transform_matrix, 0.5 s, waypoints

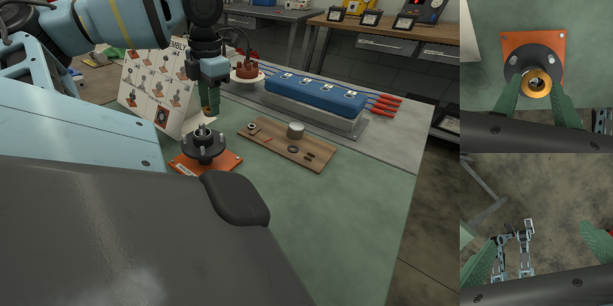R 444 -297 315, 0 0 -100, 0 -100 0, 110. L 297 518 184, 0 0 -100, 19 -98 0, 39. Base. Head 67 42. Camera 165 77 438, 29 69 -67, 92 -39 0
right matrix: 1.000 0.000 0.000 0.444 0.000 -1.000 0.000 -0.297 0.000 0.000 -1.000 0.315; gripper: 0.110
left matrix: 0.982 0.190 -0.003 0.297 0.190 -0.982 0.002 0.518 -0.002 -0.003 -1.000 0.184; gripper: 0.039
base: 0.000 0.000 0.000
head: 1.173 0.731

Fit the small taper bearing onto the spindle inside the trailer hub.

left matrix: 0.982 0.190 -0.003 0.271 0.190 -0.982 0.001 0.512 -0.003 -0.002 -1.000 0.177; gripper: 0.029
